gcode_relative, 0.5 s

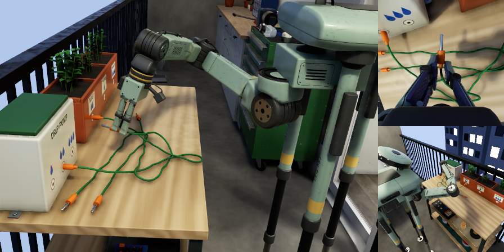R 676 43 106, 33 5 -94, -29 -95 -15, 13. Base. Camera 560 981 539, -7 -91 -41, -100 5 7

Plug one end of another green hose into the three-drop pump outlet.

G91 G1 X41.9 Y50.8 Z-37.9 A0.5 B4.4 C13.7 S0.0
